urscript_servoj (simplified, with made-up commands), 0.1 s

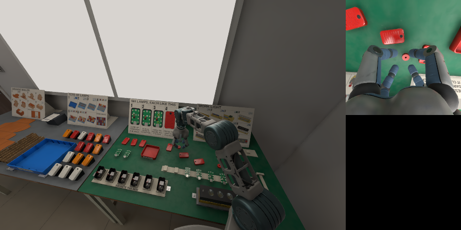R joints 28 -65 44 67 -1 69 -11, 597 211 63, -1 0 -100, 67 75 -1, 46, tips 0 -33 157, 32 0 157, 0 32 157, -32 0 157. Torso joints 521. Base. Camera 28 177 711, 81 13 -57, 15 -99 0
servoj([0.4955, -1.1287, 0.7761, 1.1655, -0.0138, 1.2117, -0.1970])
rq_move(183)
set_thumb([0.000, -0.033, 0.157])
set_index([0.032, 0.000, 0.157])
set_middle([0.000, 0.032, 0.157])
set_ring([-0.032, 0.000, 0.157])
set_torso([0.521])
set_base([0.000, 0.000, 0.0000])

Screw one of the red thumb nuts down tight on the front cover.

servoj([0.4660, -1.1012, 0.8279, 1.1318, 0.0041, 1.1815, -0.2933])
rq_move(182)
set_thumb([0.000, -0.032, 0.157])
set_middle([0.000, 0.032, 0.158])
set_ring([-0.033, 0.000, 0.158])
